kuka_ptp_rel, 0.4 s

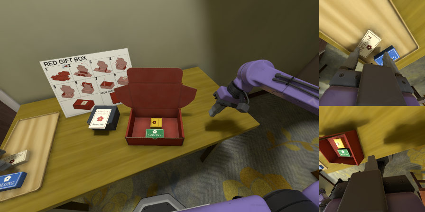R joints 155 80 33 119 -35 -94 71, 423 -292 146, 5 34 -94, -16 -93 -34, 0. L joints 146 105 45 100 -55 -127 -3, 388 561 71, 1 -1 -100, -74 -68 0, 70. Torso joints 635. Base. Camera 127 -12 569, 66 -11 -75, -16 -99 0

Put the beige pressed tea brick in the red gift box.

R: GRIP(0.3)
L: PTP_REL {A1 2.58, A2 -3.34, A3 -4.42, A4 -4.48, A5 -0.39, A6 4.08, A7 -20.24}
